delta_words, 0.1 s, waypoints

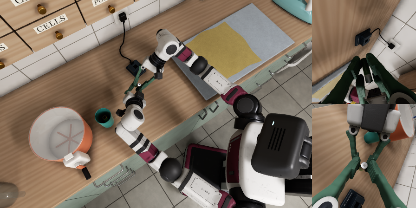R -77 806 400, -58 69 -44, -82 -47 33, 19. L -97 839 397, -4 52 85, -79 -54 29, 12. Camera 960, -1 93 36, 100 1 0

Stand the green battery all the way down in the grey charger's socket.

R right 0 close 13 L near 1 tipleft 1 close 5
